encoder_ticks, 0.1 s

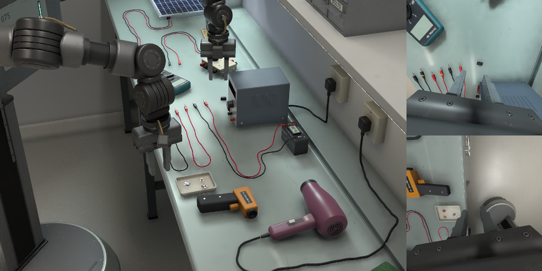R joints 108 10 -127 72 -63 27 11, 628 -171 137, 0 0 -100, -63 -78 0, 28. L joints 105 49 -121 92 -65 11 64, 543 402 90, 3 -8 -100, 94 35 0, 38. Torso joints 768. Camera 1246 -1245 1051, -35 76 -55, 91 41 -2
3281,2163,603,2866,1331,2360,2174,28,3245,2606,666,3100,1307,2176,2775,38,768

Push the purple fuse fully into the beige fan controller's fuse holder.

3254,2106,594,2801,1339,2377,1954,28,3245,2606,666,3100,1308,2176,2775,38,769
